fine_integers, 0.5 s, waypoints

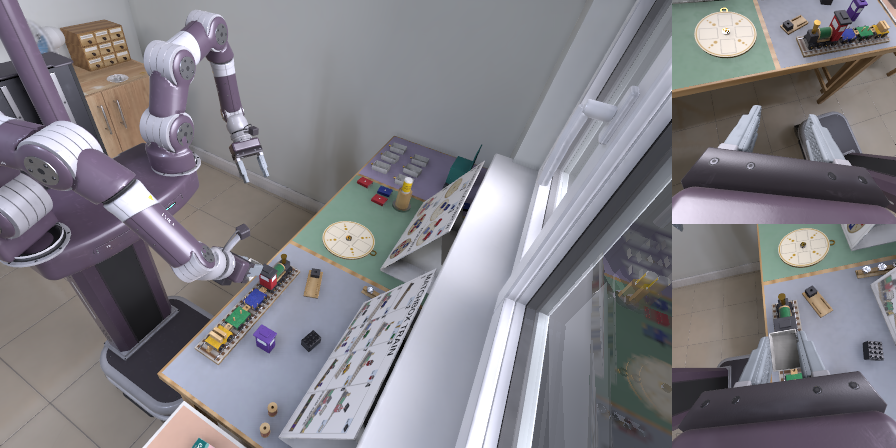R 399 79 174, -1 68 -73, 100 1 0, 37. L 152 407 156, 62 -29 -73, -43 -90 -1, 62. Base. Camera 826 -363 891, -31 67 -68, 86 49 9
39943,7907,17391,-17743,-17838,-7013,3662,15188,40715,15569,27181,-6209,10773,6238,0,0,0

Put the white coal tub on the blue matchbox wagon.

40121,8228,17274,-17772,-17855,-6948,3259,15364,41027,15390,27147,-6182,10737,6238,44,102,1
